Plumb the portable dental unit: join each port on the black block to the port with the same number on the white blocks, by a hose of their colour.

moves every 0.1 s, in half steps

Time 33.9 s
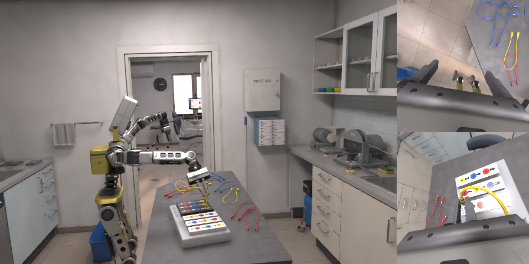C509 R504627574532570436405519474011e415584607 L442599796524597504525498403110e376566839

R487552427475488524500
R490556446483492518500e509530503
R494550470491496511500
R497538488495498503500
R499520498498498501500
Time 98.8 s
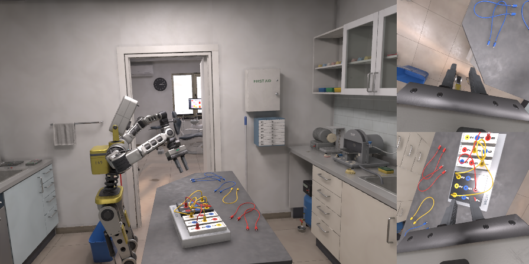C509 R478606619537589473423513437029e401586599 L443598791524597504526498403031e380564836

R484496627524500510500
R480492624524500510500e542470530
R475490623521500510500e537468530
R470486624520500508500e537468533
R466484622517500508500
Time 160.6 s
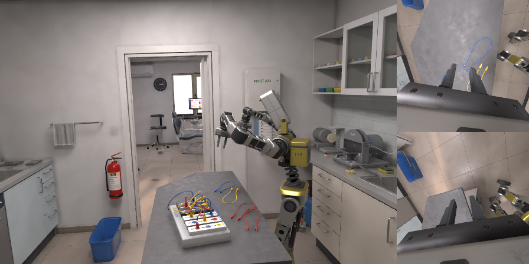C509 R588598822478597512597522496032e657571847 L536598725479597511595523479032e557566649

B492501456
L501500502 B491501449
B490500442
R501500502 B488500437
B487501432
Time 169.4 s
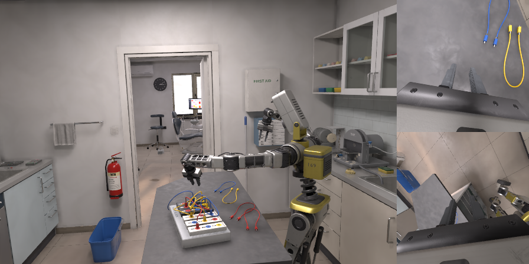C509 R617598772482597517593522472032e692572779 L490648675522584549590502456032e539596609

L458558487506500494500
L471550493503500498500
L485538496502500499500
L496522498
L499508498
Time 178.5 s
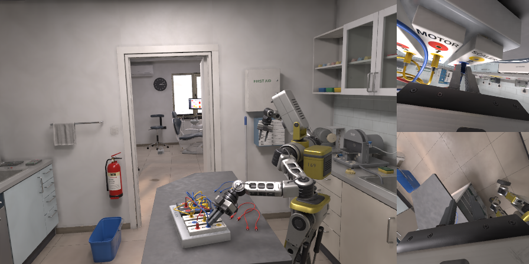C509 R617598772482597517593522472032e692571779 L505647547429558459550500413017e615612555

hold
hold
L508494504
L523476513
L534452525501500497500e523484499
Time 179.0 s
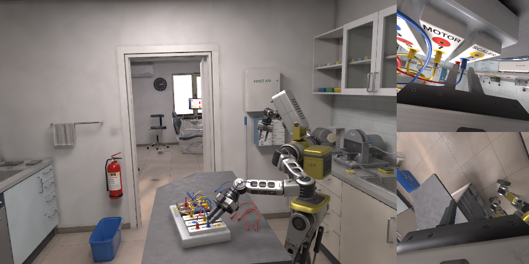C509 R617598772482597517593522472032e692571779 L507644548429557459550500413023e617611555

L536426539502498496500e519476497
L511422560507498496500e479474495
L472438579513494491500e424474491
L444458593517492486500e378474498
L440470601519492485500e370478511
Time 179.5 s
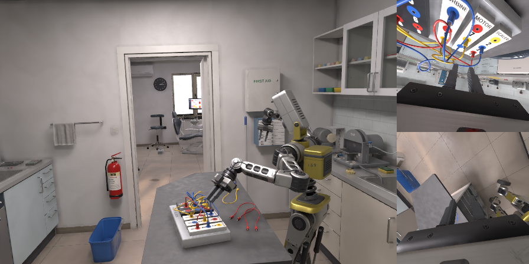C509 R617598772482597517593522472032e692572779 L506627566435565462553504416023e604604554

L457478608520492484503e376480523
L479482615520490484500e387480533
L497488620519490482500e401484535
L509492621519490482500e410482541
L521496621519490482500
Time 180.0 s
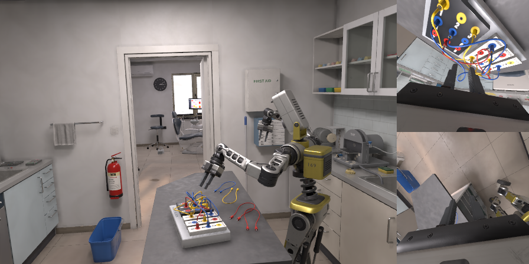C509 R617599772482597517593522472032e692572779 L501622598450581471562510422026e574599563

L527496619518490483500
L533500620517490482500
L537502620517490482500
L537504620517490482503
L536510618517490482500
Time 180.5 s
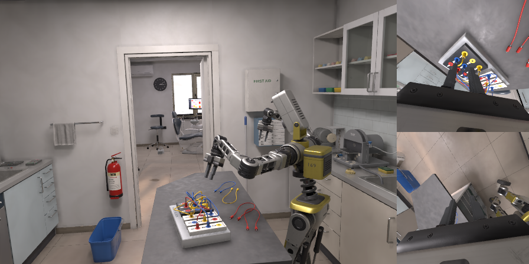C509 R617598772482597517593522472032e692572779 L510622632467592481571511430028e554594579

L536516618517488482500e450480570
L534522619517488482500
L529528618515490483500
L525540616512490482500
L521552614512490485500
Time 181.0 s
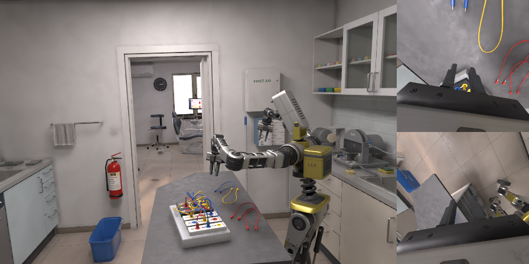C509 R617598772482597517593522472032e692572779 L519629665485598491580506440029e542591601

L517566607510492486500
L511576599510492486500
L504584592509492489500
L500584579507494493500e491524562
L501576562506496494500
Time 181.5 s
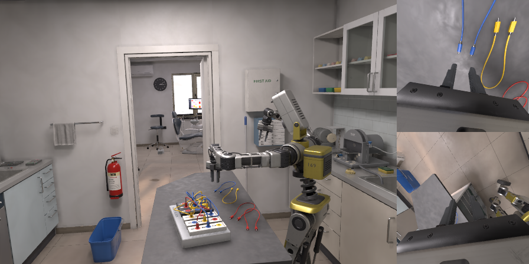C509 R617599772482597517593522472032e692572779 L522650691498600498584501446029e537597622

L500562543505498497500
L500548524503498498500
L498530511
hold
L499502498
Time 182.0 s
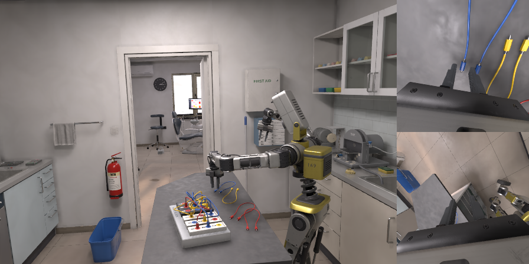C509 R617598772482597517593522472032e692572779 L522661698500600500585500448029e537602628

hold
hold
L499510498
L499522498
L499526498
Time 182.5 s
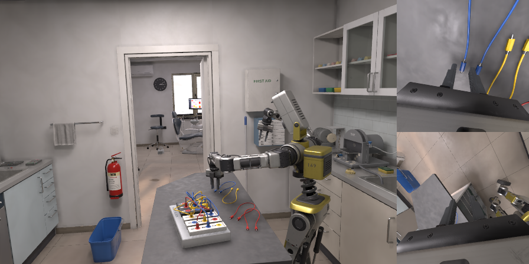C509 R617598772482597517593522472032e692572779 L522664698500600500585500448029e537603627

L500524500
L500520500
L500514500
hold
hold
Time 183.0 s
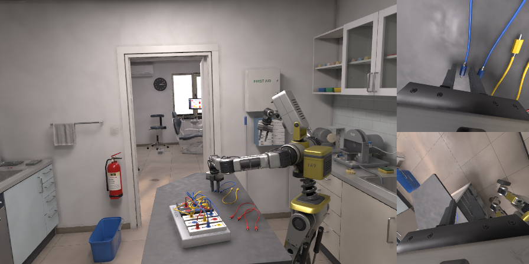C509 R617598772482597517593522472032e692572779 L522668698500600500585500448029e537604628

L500502500500500500471
hold
hold
hold
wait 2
L500480500
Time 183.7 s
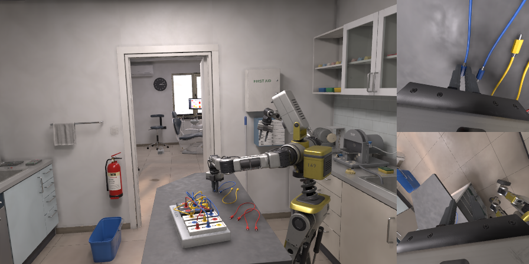C509 R617598772482597517593522472032e692572779 L522668698500600500585500448011e537604628

L500460500
L501472502500498500500
L501502502500494500500
L500524500
L500532500500498500510
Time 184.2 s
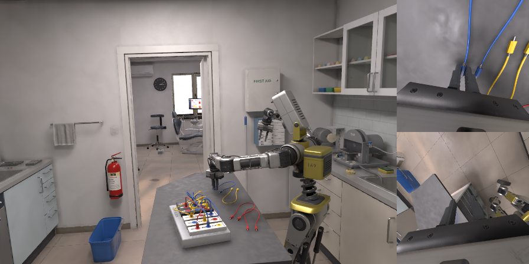C509 R617598772482597517593522472032e692572779 L522664698500600500587500450011e537604627

L500522500500500500506
hold
hold
L500500500498500501500
L499496498484500508500
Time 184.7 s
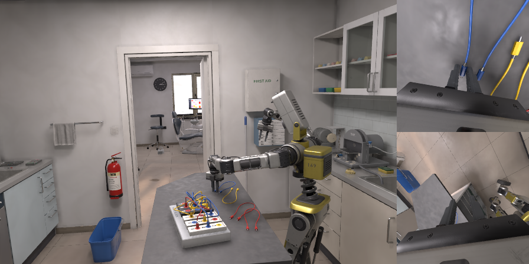C509 R617598772482597517593522472032e692572779 L522668698500600500587500450017e537605628

L499494498467500520500
L502494503461500524500e506484573
L502494506460500522500
L499496503461500521500
L499498498462500523500
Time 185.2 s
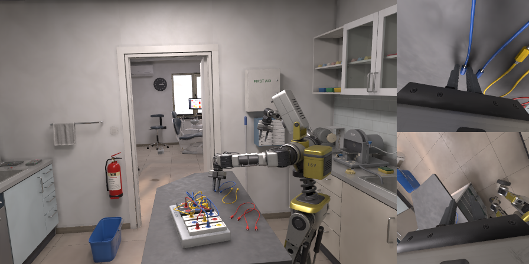C509 R617598772482597517593522472032e692571779 L522666698481592466587500450017e539602647

L499496496461500524500
L499496496463500520500e525496570
L499498498477500513500
hold
hold
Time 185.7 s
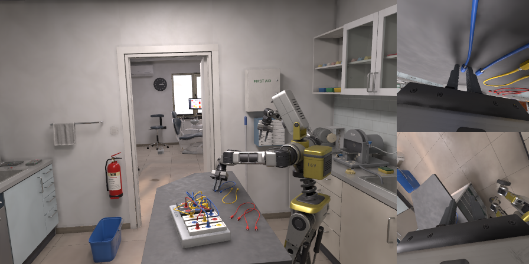C509 R617599772482597517593522472032e692572779 L522666698468577444587500450017e544602660

hold
hold
hold
L502502503
L504502507e505492514
L504504507e505486511
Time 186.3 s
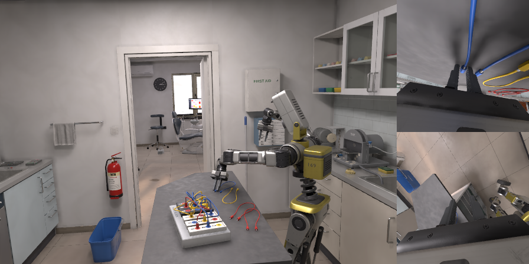C509 R617598772482597517593522472032e692572779 L523666699468577444587500450017e544601660

Le503490508
L500502500
hold
L500502500500500500483
hold
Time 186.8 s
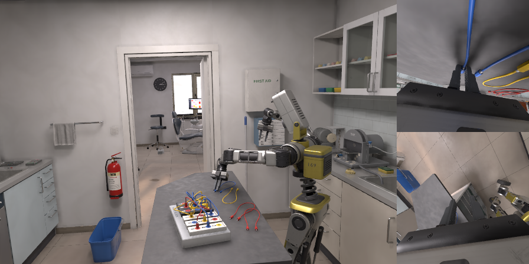C509 R617598772482597517593522472032e692571779 L523666699468577445587501450011e545600661

hold
hold
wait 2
L500478500
Re500502500 L498450497e496456493
L494420484507496503500e489428473
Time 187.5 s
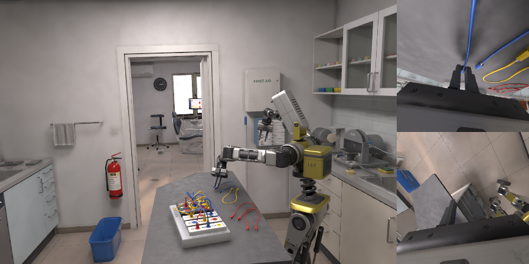C509 R617599772482597517593522472032e692572779 L522659698467577445587501450011e544596661

L490404468513494508500e485412445
L486404447519492511500e479424415
L482410435525490512500e479442391
L481418429529488512500e486456379
L479426425532486512500e496468372
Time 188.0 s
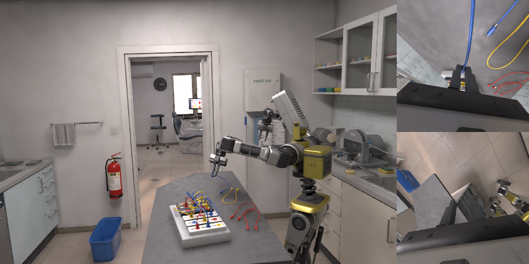C509 R617598772482597516593522472032e692572779 L518634682463584461590522461011e539577635

L478440421535486513500
L476452417538486513500
L475464416541484511500
L476474415544484509500
L476482415548484506500
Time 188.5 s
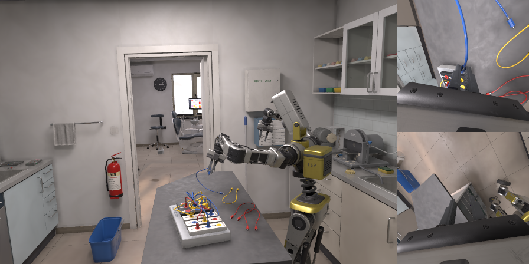C509 R617599772482597516593522472032e692572779 L512623659457590491590542487011e545581597

L476490415549484505500
L476496415548484504500
L475498416549484501500
L475502416548486496500
L475504413549486494500
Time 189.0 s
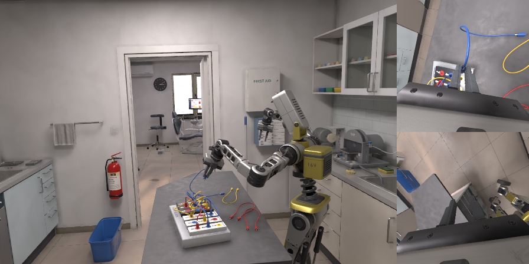C509 R617598772482597516593522472032e692572779 L505622635456586527590540520011e566602569

L476508410548486492500e577570460
L476510410545486491500e564564476
L474516411543486488500e550554488
L475522409540488488500e537538494
L473534407537490487500e526532499
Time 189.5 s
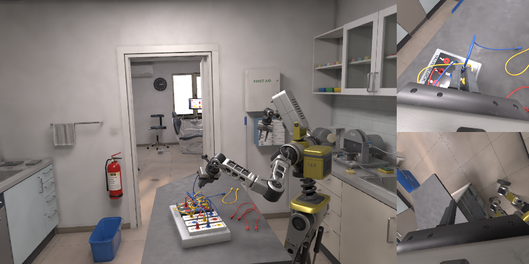C509 R617598772482597517593522472032e692572779 L498626610459572556588516544011e582618562

L476542410533490488500e514526503
L480550427524492489500e505518504
L485554445516494492500
L490548468510496493500
L495538486
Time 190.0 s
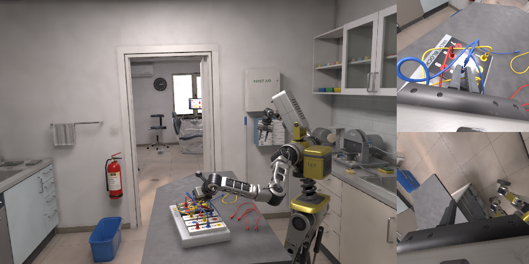C509 R617598772482597517593522472032e692572779 L493640595462564566587500550011e584623563

L499522496
L500508500500500500500
hold
L500500500
hold
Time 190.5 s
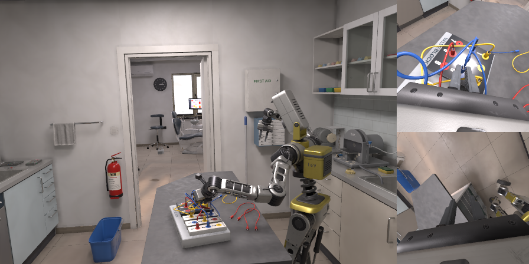C509 R617598772482597517593522472032e692572779 L493641595462564566587500550011e584623563

hold
hold
L500510500
L501520502
L501520502
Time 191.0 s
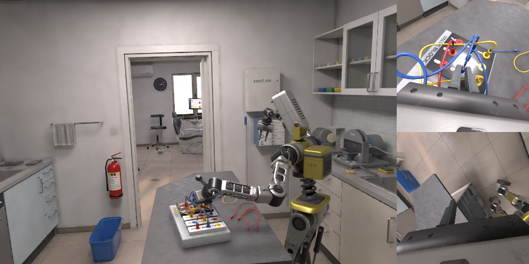C509 R617598772482597517593522472032e692572779 L493644595462564566587500550011e585624563

L500516500
L500514500
L500514500499500498500
L500516500498500497500
L502518499496500498500
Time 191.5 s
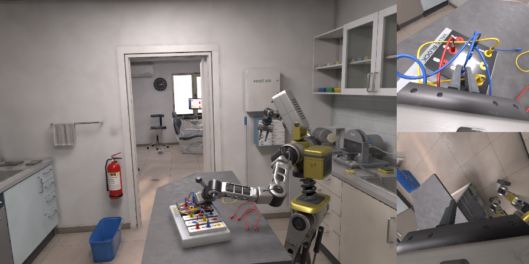C509 R618598772482597517593522472032e692572779 L493646595461565566586500550011e585624563

L502518499
L502518499498500497500
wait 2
L501526497497500495500
L501538497496500493500
L501544497494500494500
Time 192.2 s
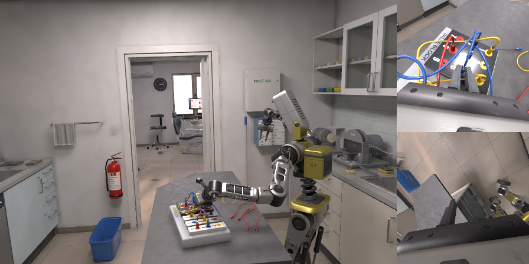C509 R618598772482597516593522472032e692572779 L493647595461565566586501550011e585624563

L501550497
L501548494498500494500
L501552494499500496500
L501552497488500489500
L499552498478498481500e490488499
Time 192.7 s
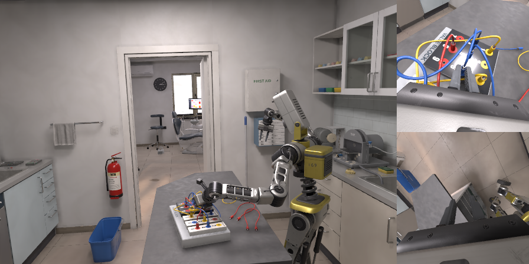C509 R618599772481597516593523472032e692572779 L493648595461565565587502550011e585625564

L501552497484500487500
L501552497496500493500
hold
hold
L501536497496500493500
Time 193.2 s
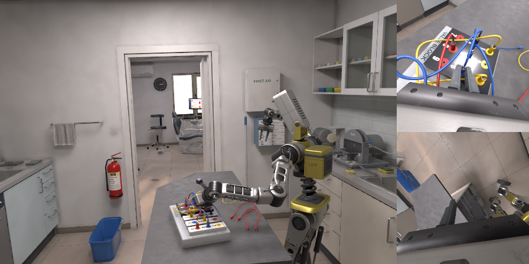C509 R618599772482597516593523472032e693572779 L493648595461565565586502550011e585625564

L499520498499500496500
L500506500502500496500
L498496501502500499500
L498494501
hold
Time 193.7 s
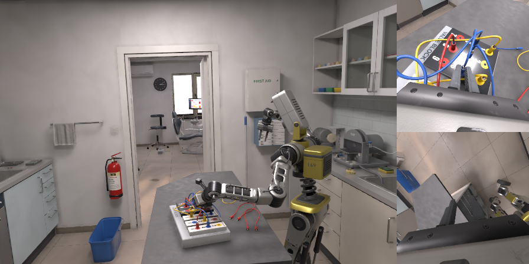C509 R617598772482597517593522472032e692572779 L493648595462565566587500550011e585625564

hold
L498494501503500501513
hold
L503498498
L510486486
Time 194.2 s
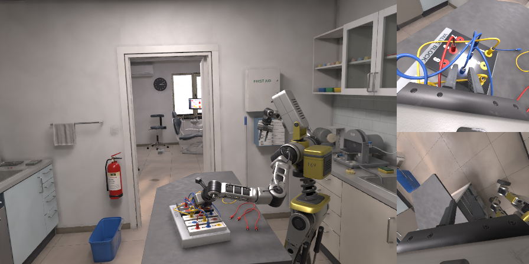C509 R617598772482597517593522472032e692571779 L493646594462564567587500550024e585625564

L518464473
L526434468502498499500
L531410474503498493500e503480491
L532410512507494481500e493476493
L529420553510488469500e488476496
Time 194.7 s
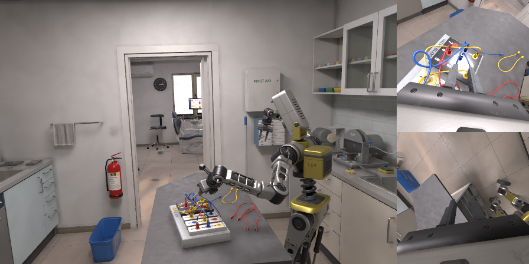C509 R617598772482597517593522472032e692572779 L501626592465565567584489554024e586620561

L527438576512484461500e480474499
L528454580513482455503e477474501
L525468577511480449500e473472503
L523478574511478444500
L523486569509476441500
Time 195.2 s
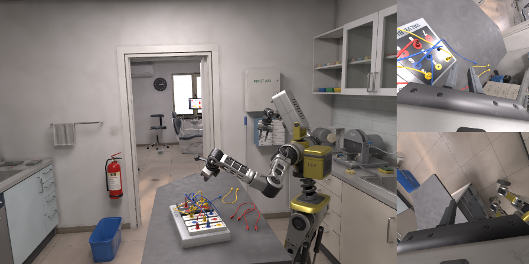C509 R617598772482597517593522472032e692572779 L508615613484570569557449564025e580613562

L521492568507474439500
L520494566505474439500
L521498563500474440500
L520500561496474437500
L520504561495474438500
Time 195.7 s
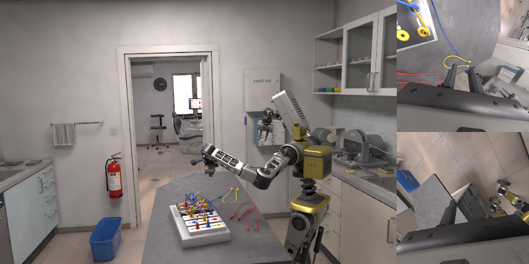C509 R617598772482597517593522472032e692572779 L513614629507572569509431572027e570604565

L520508561491474441500
L521514563489474440503
L522524565485474442500
L521532563483476446500
L521542563483478449500
